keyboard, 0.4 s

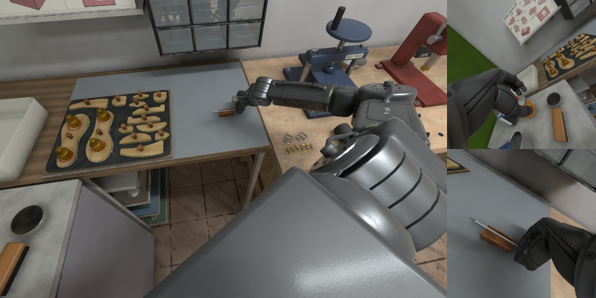R 54 577 572, -24 97 -3, -13 0 99, 0, tips 14 33 91, 16 44 92, 6 37 59, -8 34 53, -18 33 48. L -483 318 -23, -14 94 31, 40 34 -85, 30, tips 13 -18 105, 20 -61 106, 6 -61 106, -8 -34 55, -18 -33 50. Base. Head -40 56. Camera 601, 0 83 56, 100 0 0

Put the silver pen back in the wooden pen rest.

R> z5 thumb 0 -7 0 index -1 10 1 middle 0 0 1
